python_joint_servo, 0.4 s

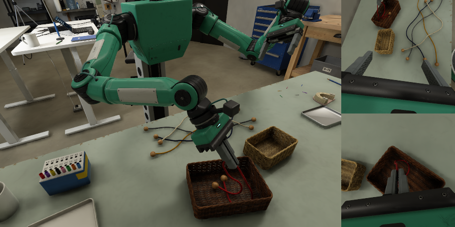R joints 70 34 -62 72 -119 62 13, 840 -233 126, 58 22 -78, 35 -94 0, 4. L joints 54 35 -23 101 -96 91 -57, 639 179 267, 26 -69 -67, -91 6 -41, 110. Torso joints 602. Camera 1029 -508 501, -71 40 -58, 52 85 -6
right.servo_j([1.224, 0.590, -1.079, 1.256, -2.083, 1.088, 0.225])
right.gripper.move(0.004)
left.servo_j([0.938, 0.610, -0.404, 1.770, -1.674, 1.582, -0.997])
left.gripper.move(0.110)
torso.move(0.602)

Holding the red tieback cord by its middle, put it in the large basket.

right.servo_j([1.154, 0.549, -1.107, 1.180, -2.113, 1.005, 0.203])
right.gripper.move(0.000)
